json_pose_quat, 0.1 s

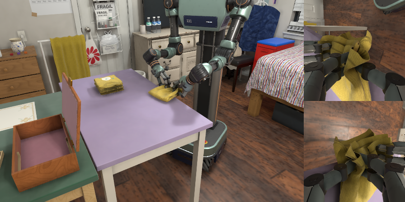R 446 -52 24, 22 67 -71, 22 67 71, 0, tips 0 -6 142, 12 10 145, -12 9 145. L 475 36 23, -22 -67 -71, 23 67 -71, 0, tips 0 7 142, 12 -10 145, -12 -10 145. Base. Camera 1488 595 563, -72 -52 -46, -58 82 -3
{"right": {"position": [0.446, -0.052, 0.024], "rotation": [0.062, 0.146, 0.912, 0.377], "gripper": 0.000, "thumb": [0.000, -0.006, 0.142], "index": [0.012, 0.010, 0.145], "middle": [-0.012, 0.009, 0.145]}, "left": {"position": [0.475, 0.036, 0.023], "rotation": [0.061, -0.149, -0.912, 0.378], "gripper": 0.000, "thumb": [0.000, 0.007, 0.142], "index": [0.012, -0.010, 0.145], "middle": [-0.012, -0.010, 0.145]}, "base": [0.000, 0.000, 0.000]}

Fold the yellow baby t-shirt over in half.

{"right": {"position": [0.439, -0.050, 0.024], "rotation": [0.065, 0.155, 0.911, 0.377], "thumb": [0.000, 0.011, 0.132], "index": [0.012, -0.008, 0.137], "middle": [-0.012, -0.007, 0.137]}, "left": {"position": [0.469, 0.037, 0.023], "rotation": [0.064, -0.156, -0.911, 0.377], "thumb": [0.000, -0.010, 0.132], "index": [0.012, 0.007, 0.137], "middle": [-0.012, 0.007, 0.137]}}
